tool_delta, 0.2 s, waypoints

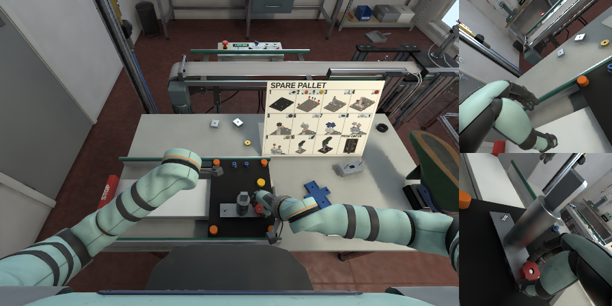R 94 630 220, -7 100 -1, -51 -3 86, 25, tips 12 19 104, 20 57 106, 5 57 105. L -120 528 296, 0 100 0, 34 0 -94, 52, tips 12 -7 104, 17 -72 105, 3 -72 105. Base. Head 0 54. Camera 718, 0 82 57, 100 0 0

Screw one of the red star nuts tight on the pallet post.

R499500500498500601485t502516497i499491498m500492497 L500500500500500502499t500500500i501500500m500499500 B500500500
